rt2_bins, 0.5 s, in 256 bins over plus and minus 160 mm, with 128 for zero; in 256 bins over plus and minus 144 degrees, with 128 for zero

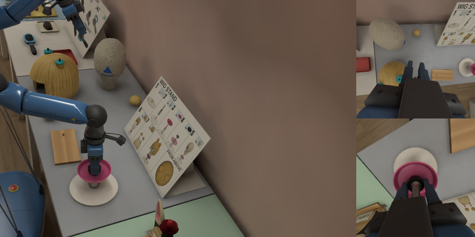R 467 -303 865, 1 0 -100, -1 100 0, 44. L 429 220 1133, 45 0 -89, 1 -100 0, 18. Base. Camera 424 -1249 1826, 25 76 -60, 97 -20 15

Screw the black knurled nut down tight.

0 128 128 128 128 128 127 104 128 128 128 128 128 128 206 128 128 128
